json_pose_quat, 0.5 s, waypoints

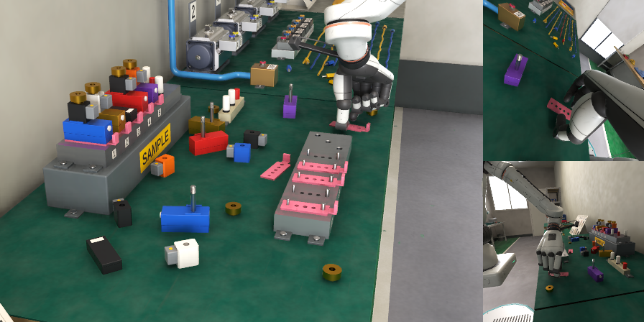R 472 -186 5, -1 -2 -100, -21 -98 2, 20, tips 24 37 154, 24 96 156, 9 61 105, -14 58 94, -30 56 84. Base. Camera 350 1157 517, 24 -88 -41, -96 -27 2
{"arm": {"position": [0.472, -0.186, 0.005], "rotation": [0.009, 0.994, -0.105, -0.002], "gripper": 0.020, "thumb": [0.024, 0.037, 0.154], "index": [0.024, 0.096, 0.156], "middle": [0.009, 0.061, 0.105], "ring": [-0.014, 0.058, 0.094], "little": [-0.030, 0.056, 0.084]}, "base": [0.000, 0.000, 0.000]}

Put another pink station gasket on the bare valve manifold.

{"arm": {"position": [0.472, -0.186, -0.003], "rotation": [0.009, 0.994, -0.105, -0.001], "gripper": 0.016, "thumb": [0.025, 0.042, 0.154], "index": [0.025, 0.091, 0.156]}}
